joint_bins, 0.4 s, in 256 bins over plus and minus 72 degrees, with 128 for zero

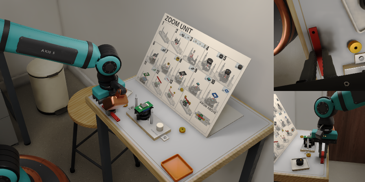R joints 27 -12 127 0 65 70, 449 -200 13, 0 0 -100, 99 -12 0, 13. Camera -96 -921 814, 54 57 -62, 72 -69 -1

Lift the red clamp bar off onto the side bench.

128 128 128 128 128 128 136
